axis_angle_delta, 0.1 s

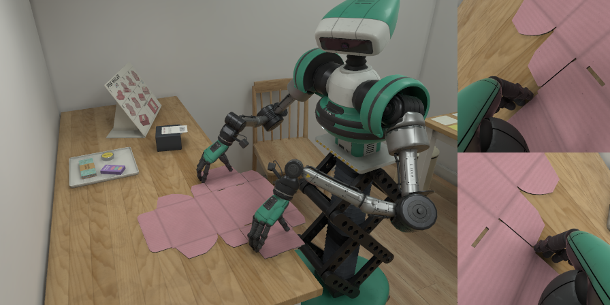R 475 -171 871, -11 -14 -98, 99 7 -12, 96, tips 15 -12 123, 21 106 124, 3 107 125, -13 107 122, -28 104 102. L 442 223 871, -14 11 -98, -99 -9 13, 96, tips 15 12 123, 21 -106 124, 4 -106 125, -13 -107 122, -28 -104 102. Base. Camera 834 971 1605, -30 -83 -47, -94 35 -2

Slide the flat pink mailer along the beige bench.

right position: -0.2 0.0 -0.3; rotation: 0.05 0.97 0.23 1.1; thumb: 0.0 0.0 0.0; index: 0.2 -0.2 0.1; middle: 0.2 -0.3 0.0; ring: 0.0 0.0 0.0; little: 0.0 0.0 0.0
left position: 0.1 0.0 -0.1; rotation: 0.09 0.99 -0.05 0.3; thumb: 0.0 0.0 0.0; index: 0.0 0.0 0.0; middle: 0.0 0.1 0.0
base: 0.0 0.0 0.0
